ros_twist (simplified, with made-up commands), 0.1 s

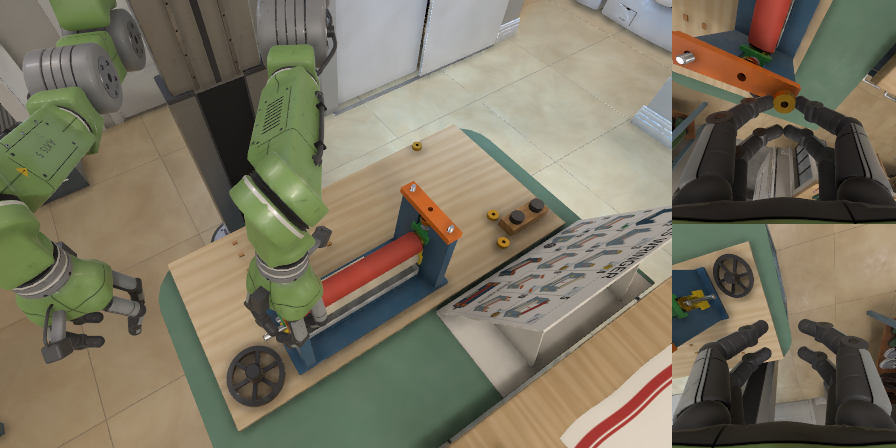R 516 -357 263, 0 1 -100, -20 -98 -1, 33, tips 18 -25 147, 18 24 146, -18 24 147, -18 -24 146. L 636 -152 240, 7 -15 -99, 92 39 0, 19, tips 18 18 146, 18 -18 146, -18 -8 143, -18 7 143. Base. Camera 851 -181 800, -48 26 -83, 51 86 -3

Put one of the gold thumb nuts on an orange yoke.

right_twist: {linear: {x: 0.000, y: 0.000, z: 0.000}, angular: {x: 0.00, y: 0.00, z: 0.00}}
right_gripper: {position: 0.032}
right_thumb: {thumb_x: 0.000, thumb_y: 0.000, thumb_z: 0.000}
right_index: {index_x: 0.000, index_y: 0.000, index_z: 0.000}
right_middle: {middle_x: 0.000, middle_y: 0.000, middle_z: 0.000}
right_ring: {ring_x: 0.000, ring_y: 0.000, ring_z: 0.000}
left_twist: {linear: {x: 0.001, y: -0.002, z: -0.012}, angular: {x: 0.00, y: 0.00, z: 0.00}}
left_gripper: {position: 0.005}
left_thumb: {thumb_x: 0.000, thumb_y: 0.000, thumb_z: 0.000}
left_index: {index_x: 0.000, index_y: 0.000, index_z: 0.000}
left_middle: {middle_x: 0.000, middle_y: 0.000, middle_z: 0.000}
left_ring: {ring_x: 0.000, ring_y: 0.000, ring_z: 0.000}
cmd_vel: {linear: {x: 0.000, y: 0.000}, angular: {z: 0.00}}
